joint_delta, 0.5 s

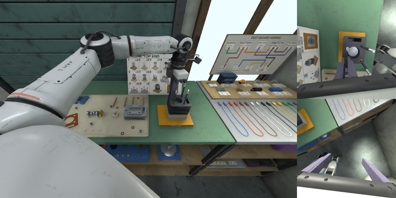R joints -27 129 46 102 -54 93 -142, 405 -302 298, 0 0 -100, 0 -100 0, 128. L joints 102 27 -100 70 -79 89 -2, 568 178 149, 0 0 -100, -70 -72 0, 10. Torso joints 389. Base. Head 34 42. Camera 139 47 505, 62 42 -67, 56 -83 0

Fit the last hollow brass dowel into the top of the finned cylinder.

R500500500500500500500500 L499501500502499498501515 B500500500
